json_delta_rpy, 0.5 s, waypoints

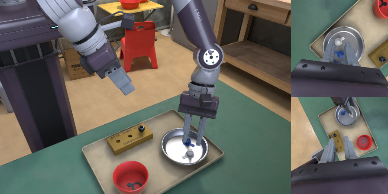R 462 108 231, 17 46 -87, 93 -37 -1, 26. L 583 234 68, 21 -31 -93, -83 -56 0, 26. Camera 860 -134 531, -64 49 -59, 61 80 0

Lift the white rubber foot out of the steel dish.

{"right": {"position": {"x": -0.2, "y": -0.3, "z": 0.0}}, "left": {"position": {"x": 6.0, "y": -9.8, "z": -28.1}}}
